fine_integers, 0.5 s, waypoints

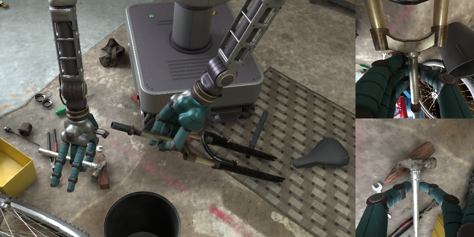R 445 -520 48, 27 0 -96, 81 -54 22, 19, tips 0 -24 232, 37 165 206, 0 24 235, -37 164 207. L 576 -231 296, 8 -50 -86, 99 -3 11, 0, tips 0 11 230, 37 -8 234, 0 -12 235, -37 -3 233. Camera 1372 -420 1402, -62 18 -76, 20 98 7
44471,-51998,4752,26256,14356,3563,1938,0,-2393,23196,3685,16454,20612,0,2375,23467,-3685,16439,20656,57579,-23065,29628,19404,18356,-4125,0,0,1110,23034,3685,-843,23401,0,-1156,23484,-3685,-313,23327

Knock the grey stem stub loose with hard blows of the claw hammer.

44449,-51974,4761,26257,14353,3554,0,0,-823,22614,3685,15454,21412,0,-99,22482,-3685,15638,21357,57578,-22917,30017,19434,18338,-4127,0,0,-395,22313,3685,57,23001,0,-131,23047,-3685,393,23000
